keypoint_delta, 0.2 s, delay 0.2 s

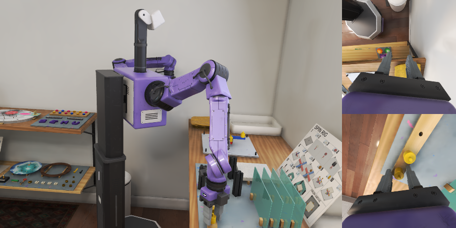R 173 631 870, 0 100 0, 82 0 57, 39. L -1 435 1941, 0 100 0, 31 0 95, 40. Base. Camera 666, 1 29 96, 100 -5 0

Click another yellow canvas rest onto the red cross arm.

R500493500532499522468499478 L500500500 B500500500
